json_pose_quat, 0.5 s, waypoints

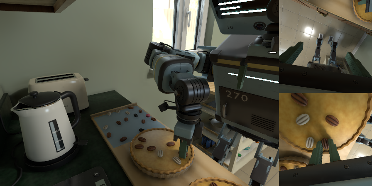R 519 -36 51, 0 -1 -100, -92 -39 1, 17. L 339 82 251, 0 0 -100, 0 -100 0, 110. Base. Camera 875 185 413, -58 -73 -37, -78 63 -1
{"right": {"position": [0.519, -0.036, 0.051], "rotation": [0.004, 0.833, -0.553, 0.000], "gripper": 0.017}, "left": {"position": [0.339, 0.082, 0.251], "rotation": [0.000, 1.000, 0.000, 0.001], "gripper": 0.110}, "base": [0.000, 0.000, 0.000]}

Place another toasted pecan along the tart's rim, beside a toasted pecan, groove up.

{"right": {"position": [0.519, -0.036, 0.052], "gripper": 0.032}}
